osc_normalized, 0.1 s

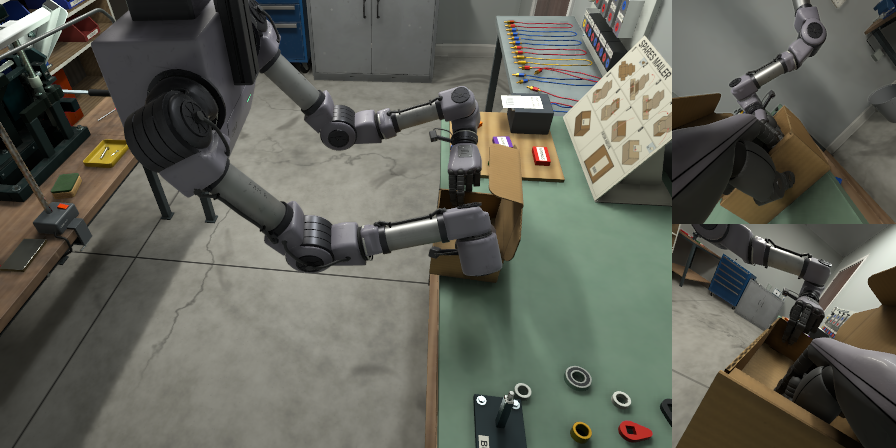R 547 -22 853, -1 33 -94, 18 93 32, 0, tips 21 44 81, 21 49 125, 5 43 74, -11 40 66, -27 37 60. L 547 117 884, 8 -40 -91, 18 91 -38, 4, tips 15 -39 122, 21 -58 125, 5 -59 124, -12 -43 56, -28 -40 51. Base. Camera 367 -829 1660, -10 73 -67, 99 9 -5

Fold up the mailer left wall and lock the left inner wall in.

[0.000, 0.000, 0.000, 0.000, 0.000, 0.000, 1.00, 0.000, 0.000, 0.000, 0.000, 0.000, 0.000, 0.000, 0.000, 0.000, 0.000, 0.000, 0.000, 0.000, 0.000, 0.000, -0.001, -0.002, -0.021, 0.015, 0.042, -0.002, 0.99, -0.007, 0.007, 0.006, 0.000, 0.000, 0.000, 0.000, 0.000, 0.000, 0.000, 0.000, 0.000, 0.000, 0.000, 0.000, 0.000, 0.000, 0.000]
